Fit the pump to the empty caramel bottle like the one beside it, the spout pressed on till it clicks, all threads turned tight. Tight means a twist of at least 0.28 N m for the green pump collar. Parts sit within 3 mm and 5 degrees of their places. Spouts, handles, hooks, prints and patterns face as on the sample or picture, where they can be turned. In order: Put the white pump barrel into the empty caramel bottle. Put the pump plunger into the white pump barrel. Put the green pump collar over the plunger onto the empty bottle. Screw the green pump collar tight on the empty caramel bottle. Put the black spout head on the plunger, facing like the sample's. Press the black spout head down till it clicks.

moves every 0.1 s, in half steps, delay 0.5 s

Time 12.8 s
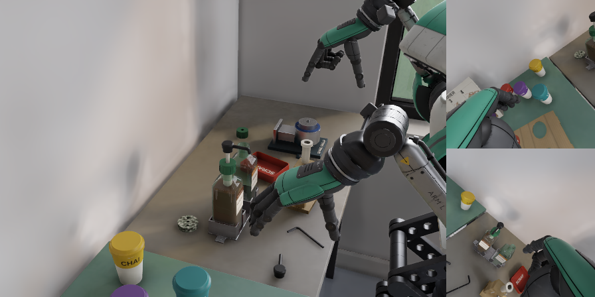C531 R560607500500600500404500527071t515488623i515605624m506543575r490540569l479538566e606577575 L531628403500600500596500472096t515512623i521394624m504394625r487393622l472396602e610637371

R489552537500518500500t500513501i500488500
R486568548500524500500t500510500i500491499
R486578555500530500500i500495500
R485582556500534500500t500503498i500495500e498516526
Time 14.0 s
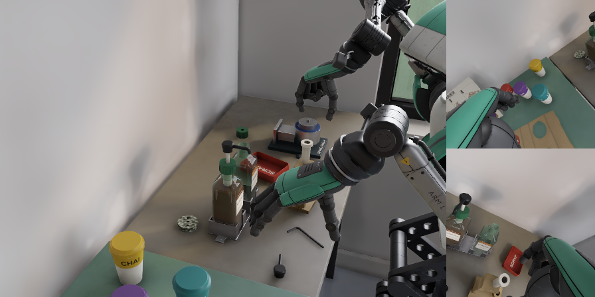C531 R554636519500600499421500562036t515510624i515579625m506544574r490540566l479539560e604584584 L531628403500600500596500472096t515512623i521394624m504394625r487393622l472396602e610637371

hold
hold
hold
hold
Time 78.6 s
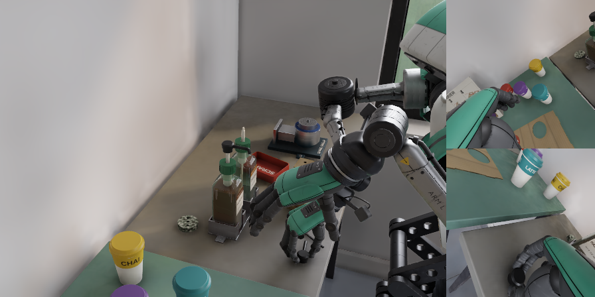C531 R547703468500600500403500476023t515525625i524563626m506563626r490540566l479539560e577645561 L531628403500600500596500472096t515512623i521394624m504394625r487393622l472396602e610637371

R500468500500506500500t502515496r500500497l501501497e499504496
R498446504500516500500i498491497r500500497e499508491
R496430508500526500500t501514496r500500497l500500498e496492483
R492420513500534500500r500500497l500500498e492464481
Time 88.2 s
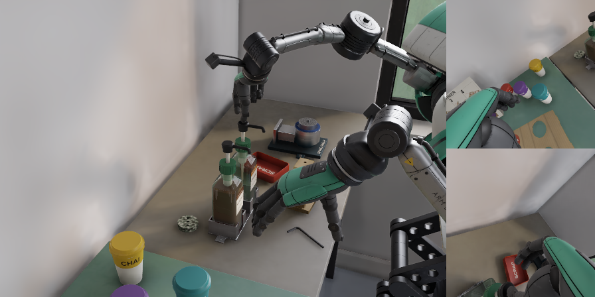C531 R512641528498600497485502599036t516522623i524573625m507573625r490540566l478540559e582602559 L532628403499600500596501472096t515512623i521394624m504394625r487393622l472396602e610637371

R502458499503500501500t501500499
R504466499t502501499e507480486
hold
hold
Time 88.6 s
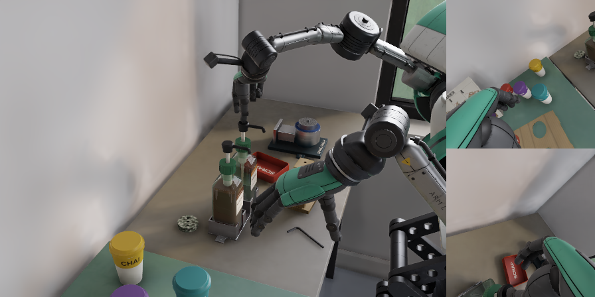C531 R512641528499600498485502599038t515520625i524573625m507573625r490540566l478540559e582602558 L531628403500600500596500472096t515512623i521394624m504394625r487393622l472396602e610637371

R498502501
hold
R503490501500498500500t501496500i500504500m500505500
R508470504500492500500t501490500i500510500m500510500
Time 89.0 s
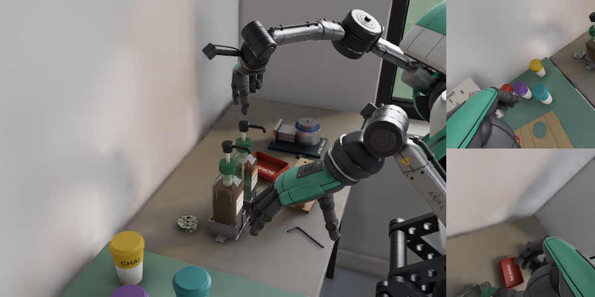C531 R512634528500600500485500599038t514520625i524573625m507573625r490540566l478540559e583599555 L531627403499600500596500472096t515512623i521394624m504394625r487393622l472396602e610637371

R525456515500484500500t500485500i500515500m500515500e524466535
R551456529500474500500t500482500i500517500m500517500e549440568
R572462543500466500500t500481500i499518500m500518500e568432594
R583468548499464498500t500482498i499517499m500518500e580440600
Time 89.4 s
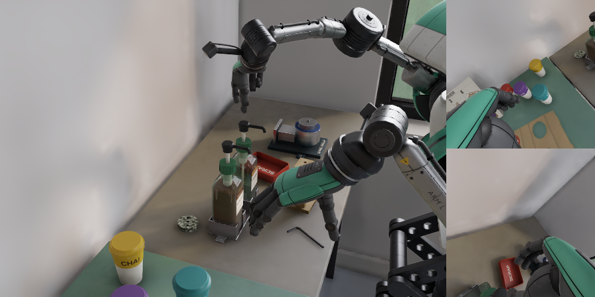C531 R512634528500600500485500599037t514521625i524573625m507573625r490540566l478540559e583598555 L531628403500600500596500472096t515512623i521394624m504394625r487393622l472396602e610637371

R582474546499466498500t500488498m500513500e580454590
R573478540499470498500i500506499e572472577
R558484533501476497500t500497499
R543488524501484497500
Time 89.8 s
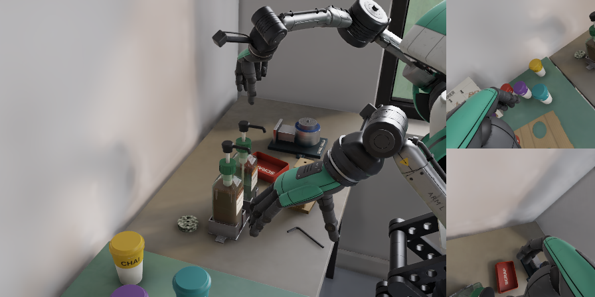C531 R517627531499600500474500597066t515507625i524588626m507588625r490540566l478540559e588591562 L531628403500600500596500472096t515512623i521394624m504394625r487393622l472396602e610637371

R527492515500490500500
R514496507
hold
hold
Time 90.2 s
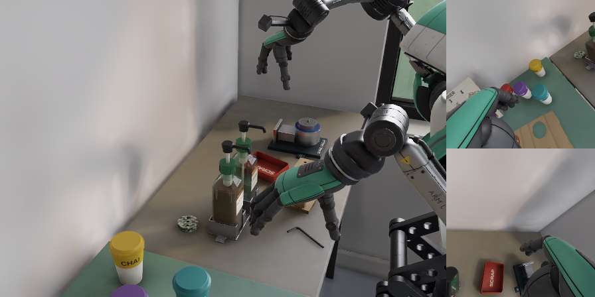C531 R533621540499600500451500587096t515489623i523605625m507606625r490540566l478540559e605581581 L531628403500600500596500472096t515512623i521394624m504394625r487393622l472396602e610637371

hold
hold
hold
hold
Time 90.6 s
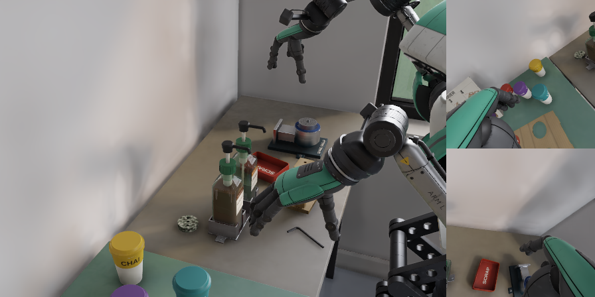C531 R539619544499600500444500583096t515488623i523604625m507606625r490540566l478540559e611581588 L531628403500600500596500472096t515512623i521394624m504394625r487393622l472396602e610637371

hold
hold
hold
hold
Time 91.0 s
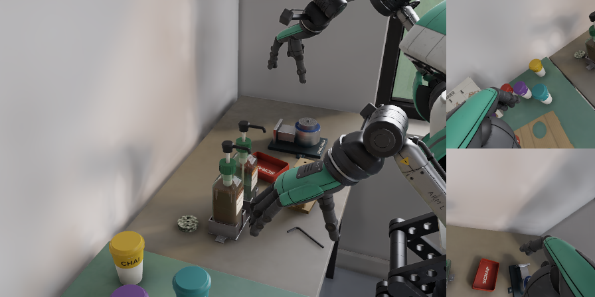C531 R539619544499600500444500583096t515488623i523604625m507606625r490540566l478540559e610581587 L531628403500600500596500472096t515512623i521394624m504394625r487393622l472396602e610637371

hold
hold
hold
hold
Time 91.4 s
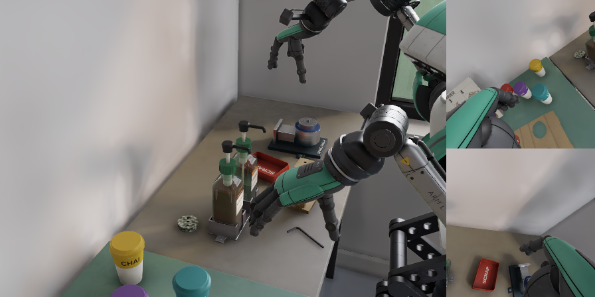C531 R539619544500600500444500583096t515488623i523604625m507606625r490540566l478540559e610581587 L531628403500600500596500472096t515512623i521394624m504394625r487393622l472396602e610637371

hold
hold
hold
hold
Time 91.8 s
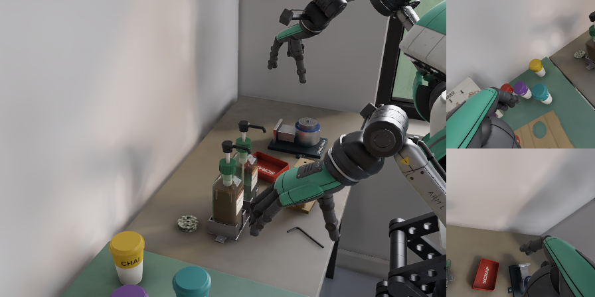C531 R539619544500600500444500583096t515488623i523604625m507606625r490540566l478540559e610581587 L531628403500600500596500472096t515512623i521394624m504394625r487393622l472396602e610637371

done
